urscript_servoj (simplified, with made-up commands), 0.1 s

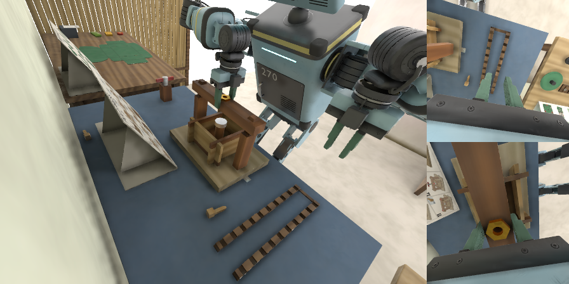R joints 131 9 -93 95 -77 88 -5, 442 31 228, -1 0 -100, -100 0 1, 50. L joints 124 74 -72 112 101 -112 -138, 417 403 297, -1 1 -100, -2 100 1, 26. Torso joints 394. Base. Camera 869 482 567, -51 -57 -65, -80 59 11
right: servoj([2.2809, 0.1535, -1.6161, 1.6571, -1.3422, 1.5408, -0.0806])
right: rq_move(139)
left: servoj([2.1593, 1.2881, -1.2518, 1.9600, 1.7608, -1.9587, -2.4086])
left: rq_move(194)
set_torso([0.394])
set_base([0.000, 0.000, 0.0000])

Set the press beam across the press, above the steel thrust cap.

right: servoj([2.2605, 0.1555, -1.6305, 1.6678, -1.3652, 1.5218, -0.0776])
right: rq_move(162)
left: servoj([2.1595, 1.2878, -1.2518, 1.9606, 1.7611, -1.9588, -2.4076])
